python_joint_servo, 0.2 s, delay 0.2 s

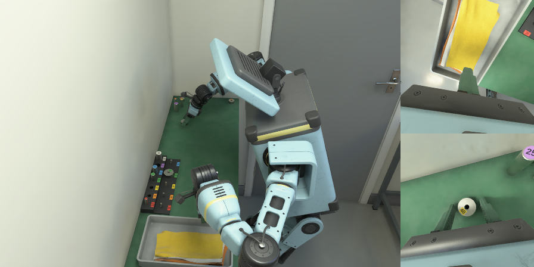R joints 104 85 -109 111 -122 41 -138, 471 -473 20, 51 0 -86, -1 -100 0, 57. L joints 105 78 -80 142 -87 94 -106, 304 309 152, 0 0 -100, 17 -99 0, 0. Torso joints 455. Base. Camera 244 1122 1148, 7 -79 -60, -100 -9 0
right.servo_j([1.820, 1.476, -1.906, 1.936, -2.129, 0.720, -2.405])
right.gripper.move(0.057)
left.servo_j([1.836, 1.367, -1.396, 2.485, -1.516, 1.635, -1.857])
left.gripper.move(0.000)
torso.move(0.455)
base.move(0.000, 0.000, 0.000)

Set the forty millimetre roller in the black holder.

right.gripper.move(0.047)
